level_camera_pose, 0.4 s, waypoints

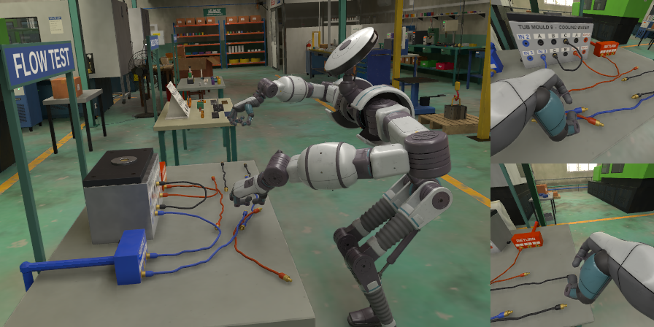R -53 467 2282, -18 84 -52, -94 0 33, 10, tips 24 37 133, 26 80 135, 9 54 93. L -15 605 1549, 6 82 56, 100 -1 -9, 10, tips 24 -37 133, 26 -79 136, 9 -54 93. Base. Camera 667, -1 28 96, 100 5 0
R487617820482584448406500533010t500500500i500500500m500500500 L496651637506582556600499491010t500500500i500500500m500500500 B500500500

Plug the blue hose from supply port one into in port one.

Rt500500499m500500501 L497654637t500501501i500500499m500501500
